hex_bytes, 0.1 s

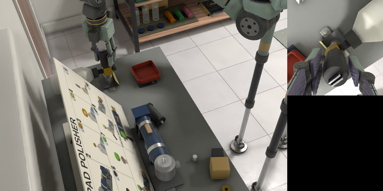R -188 760 884, 0 100 0, -94 0 34, 42. Camera 884, -5 74 68, 100 7 0

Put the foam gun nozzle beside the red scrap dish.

80080180080080081ACA2
